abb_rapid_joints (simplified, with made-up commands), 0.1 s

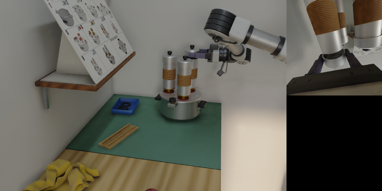R joints -14 112 111 131 162 112 57, 720 -235 293, 100 8 0, -8 100 -1, 66. Torso joints 669. Base. Camera 466 1092 633, 33 -86 -38, -94 -35 -1
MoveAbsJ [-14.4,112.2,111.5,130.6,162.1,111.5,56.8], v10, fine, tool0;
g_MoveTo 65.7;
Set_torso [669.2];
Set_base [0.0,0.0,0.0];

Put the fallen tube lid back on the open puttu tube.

MoveAbsJ [-14.2,111.9,112.0,130.5,162.5,111.7,56.5], v20, fine, tool0;
g_MoveTo 55.8;
